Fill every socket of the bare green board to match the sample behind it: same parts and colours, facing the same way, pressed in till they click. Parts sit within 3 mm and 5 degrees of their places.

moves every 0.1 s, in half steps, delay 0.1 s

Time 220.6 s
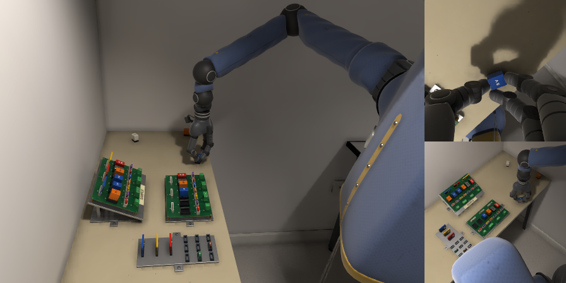C528 R502677544501600503567497575009t500481676i515523679m485501674e585541586

Rt500511496m500498499
hold
R500490497
R500480497
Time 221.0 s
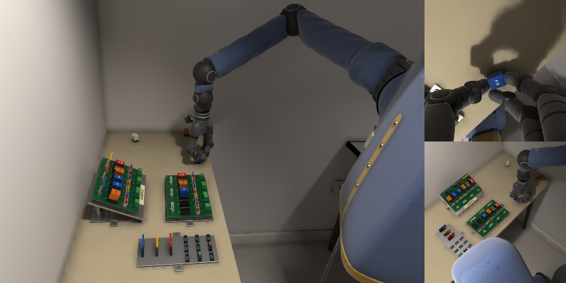C528 R502677543501600503567497575008t500481676i515523679m485500674e585541586

R499468483500506500500
R497464456500516500500e478482487
R491462424502528499500
R484464399500540497500
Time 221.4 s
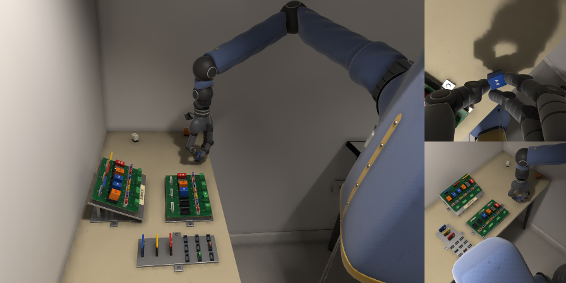C528 R501671538501600503572497569008t500481676i515523679m485500674e584538585

R482466385500546497500
R484468381500548497500e428488461
R485468379500548497500e427486456
R484468381500548497500e423492452
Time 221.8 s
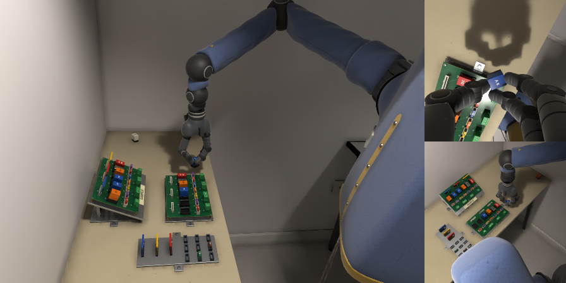C528 R497665515504600503591495542008t500481676i515523679m485500674e570535578

R485468379500548497500i500483494e425492448
R485468379500548497500e426486442
R484468381500548497500e425462429
R484468381500548497500e426458424
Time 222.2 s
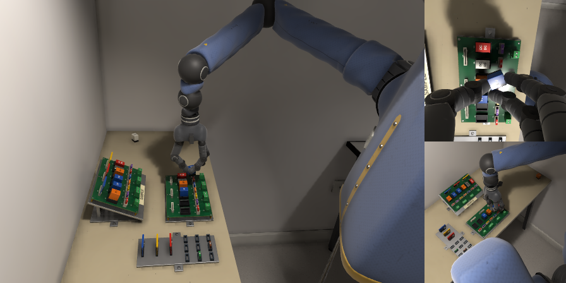C528 R494658491506600502599494509008t500481676i515523679m485500674e554532566

R485488388500544497500
R486526402500538497500
R492552434500526497500
R496558467500512500500
